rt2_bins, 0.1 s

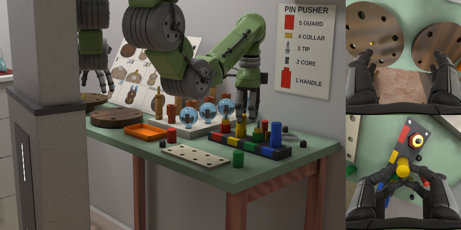R 452 -54 84, 0 0 -100, 75 66 0, 28, tips 18 -22 145, 18 21 146, -18 8 141, -18 -7 142. L 196 494 108, 0 0 -100, 34 -94 0, 126, tips 18 74 147, 18 -74 147, -18 -74 147, -18 74 147. Base. Camera -422 -1125 448, 49 84 -25, 86 -50 0

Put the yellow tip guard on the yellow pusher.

0 127 128 133 128 128 127 175 128 128 128 128 128 128 128 131 129 128 124 129 128 128 128 128 128 128 0 128 128 128 128 128 128 128 128 128 128 128 128 128 128 128
